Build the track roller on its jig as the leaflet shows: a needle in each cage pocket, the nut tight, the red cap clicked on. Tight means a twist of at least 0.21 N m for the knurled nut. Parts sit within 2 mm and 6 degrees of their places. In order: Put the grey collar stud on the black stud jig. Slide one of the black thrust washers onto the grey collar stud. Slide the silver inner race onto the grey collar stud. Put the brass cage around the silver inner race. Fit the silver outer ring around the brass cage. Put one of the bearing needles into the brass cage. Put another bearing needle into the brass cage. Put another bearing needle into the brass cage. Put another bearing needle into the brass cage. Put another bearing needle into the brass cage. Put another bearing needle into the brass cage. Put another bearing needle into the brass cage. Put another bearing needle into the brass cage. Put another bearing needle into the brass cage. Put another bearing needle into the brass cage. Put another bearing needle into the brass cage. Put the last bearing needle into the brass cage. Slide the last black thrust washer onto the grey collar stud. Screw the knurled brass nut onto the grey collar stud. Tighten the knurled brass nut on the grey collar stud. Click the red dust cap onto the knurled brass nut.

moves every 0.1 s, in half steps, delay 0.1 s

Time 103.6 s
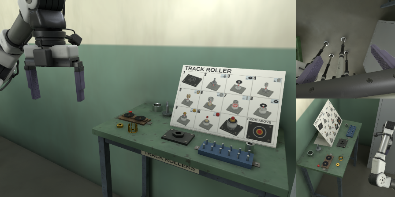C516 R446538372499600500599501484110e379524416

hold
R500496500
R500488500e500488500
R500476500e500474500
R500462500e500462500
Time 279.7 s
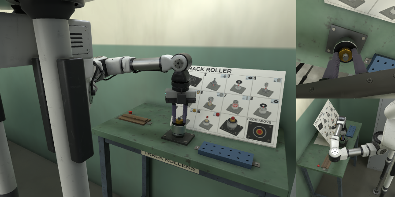C516 R533581435500600500600500498028e449532470

R500500500500544500500
R502500501502544501500
R500500500502544501500
R499500502500544500500
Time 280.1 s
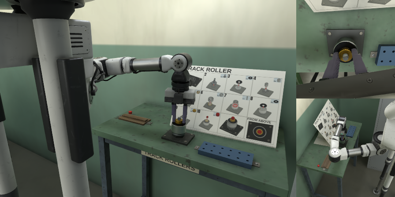C516 R533581435500600500595500467028e449532470

R499500502500544500500
R499500502500544500500e500510500
R499500502500538500500
R502500501500528500500
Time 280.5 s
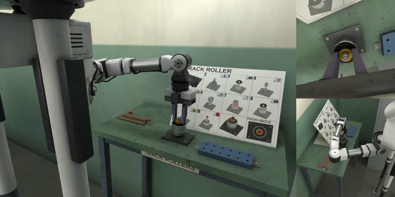C516 R533581435500600500578500438028e449534470

R500500500500494500500
hold
hold
hold
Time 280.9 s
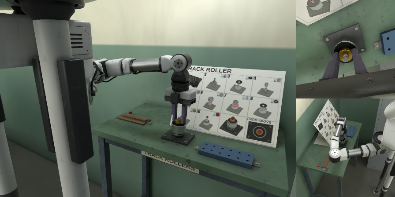C516 R533581435500600500578500437028e449534470

hold
R500500500500500500514
hold
hold
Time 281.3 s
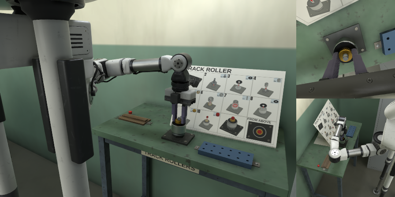C516 R533581435500600500578500437028e449534470

hold
hold
hold
hold
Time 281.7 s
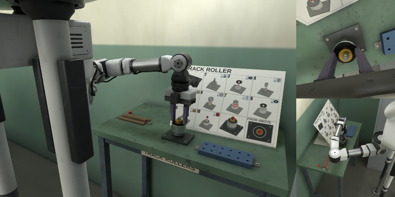C516 R533581435500600500578500437042e449534470

hold
R500478500
R497460503
R487456515
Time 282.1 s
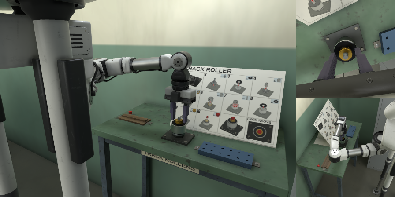C516 R533580435500600500578500437042e449533470

R473470532500498500500e456468497
R455482556e431464492
R440492575e414480487
R431498585
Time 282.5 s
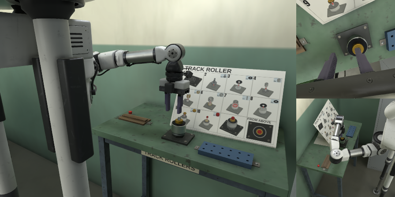C516 R526573444500600500578500438042e442527469

R431500588500498500500
R431500588
R431502585
R431502585502498501500
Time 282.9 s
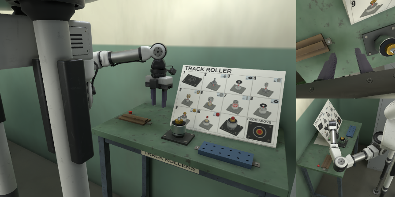C516 R512573462501600500579499439042e424528466

R431502588e443490475
R431500588e445472472
R431500585e454476474
R431500585502498501500e464496480
